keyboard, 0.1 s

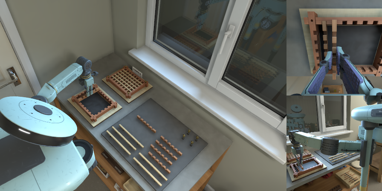R -318 1168 1055, -2 100 -2, 69 0 -73, 9. Base. Camera 1250, 3 75 66, 100 -4 0

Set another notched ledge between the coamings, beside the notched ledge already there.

> f2 x9
